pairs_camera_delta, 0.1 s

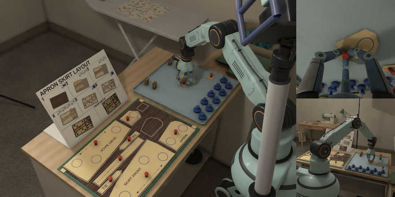R 203 -98 1755, 0 74 67, 96 -18 20, 18, tips 0 -17 146, 14 8 147, -15 9 146. Base. Camera 1126, 0 -74 -67

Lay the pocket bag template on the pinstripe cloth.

position x=+0 y=+0 z=+0 grip=-18 thumb thumb_x=+0 thumb_y=+4 thumb_z=+0 index index_x=-4 index_y=-3 index_z=+0 middle middle_x=+4 middle_y=-3 middle_z=+0 | base forward=+0 left=+0 turn_left=+0.0
